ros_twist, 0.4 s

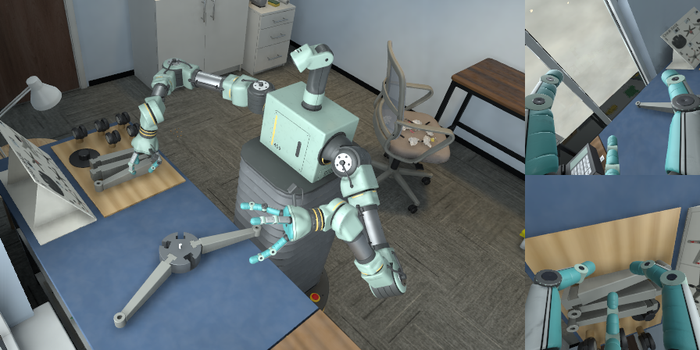R 456 -380 100, 21 -6 -98, 75 -63 20, 56, tips 0 -36 146, 31 18 147, -31 18 147. L 477 248 367, 88 -47 -8, -47 -88 -4, 142, tips 0 82 147, 71 -41 147, -71 -41 147. Base. Camera 992 732 1172, -55 -51 -66, -75 65 12

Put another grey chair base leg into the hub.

right_twist: {linear: {x: 0.042, y: -0.215, z: 0.013}, angular: {x: 0.24, y: 0.10, z: -1.04}}
right_gripper: {position: 0.056}
right_thumb: {thumb_x: 0.000, thumb_y: 0.000, thumb_z: 0.000}
right_index: {index_x: 0.000, index_y: 0.000, index_z: 0.000}
right_middle: {middle_x: 0.000, middle_y: 0.000, middle_z: 0.000}
left_twist: {linear: {x: 0.000, y: -0.001, z: 0.000}, angular: {x: 0.00, y: 0.00, z: 0.00}}
left_gripper: {position: 0.142}
left_thumb: {thumb_x: 0.000, thumb_y: 0.000, thumb_z: 0.000}
left_index: {index_x: 0.000, index_y: 0.000, index_z: 0.000}
left_middle: {middle_x: 0.000, middle_y: 0.000, middle_z: 0.000}
cmd_vel: {linear: {x: 0.000, y: 0.000}, angular: {z: 0.000}}
